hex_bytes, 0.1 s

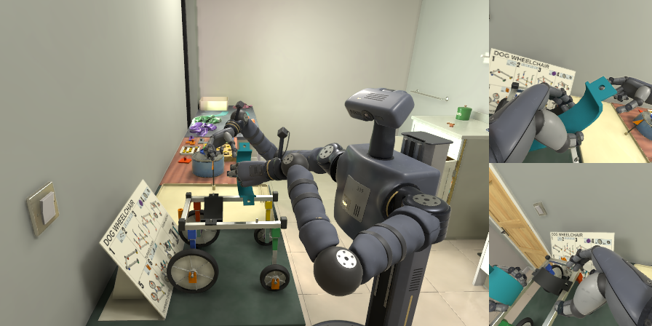R -72 374 1093, 23 54 -81, -96 -1 -28, 63, tips 15 8 124, 24 86 126, 6 86 125, -10 40 66, -21 40 59. L 1 387 964, -18 50 85, 98 4 19, 42, tips 15 -18 124, 23 -74 125, 6 -74 125, -10 -43 56, -22 -42 50. Base. Camera 1523, 0 35 94, 100 -1 0

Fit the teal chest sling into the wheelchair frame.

7A28257C382271C7F15608008008008008008008008008008008008008008008007BA8218107ED72281CB79800800800800800800800800800800800800800800800800800800
